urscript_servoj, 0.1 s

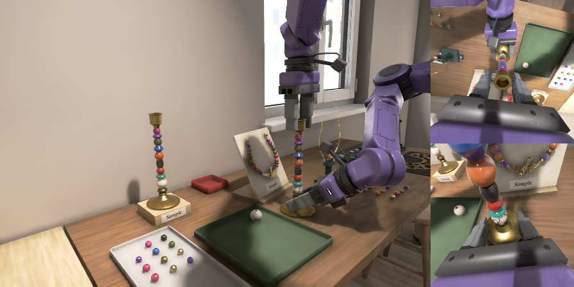R joints 83 17 59 112 -137 -98 -33, 486 -1 28, 83 6 -56, 7 -100 0, 61. L joints 128 9 57 87 -24 -84 75, 488 -1 225, 0 0 -100, 16 99 0, 44. Torso joints 760. Base. Camera 192 621 332, 66 -72 -22, -74 -67 -5
servoj([1.4473, 0.2948, 1.0319, 1.9599, -2.3941, -1.7042, -0.5806]) # right
rq_move(89) # right
servoj([2.2383, 0.1564, 0.9899, 1.5247, -0.4182, -1.4742, 1.3045]) # left
rq_move(135) # left
set_torso([0.760])
set_base([0.000, 0.000, 0.0000])

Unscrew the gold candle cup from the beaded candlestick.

servoj([1.4417, 0.2920, 1.0246, 1.9442, -2.3888, -1.6783, -0.5921]) # right
rq_move(92) # right
servoj([2.1208, 0.2157, 1.1275, 1.5162, -0.5264, -1.5890, 0.7861]) # left
set_base([0.000, 0.000, -0.0003])
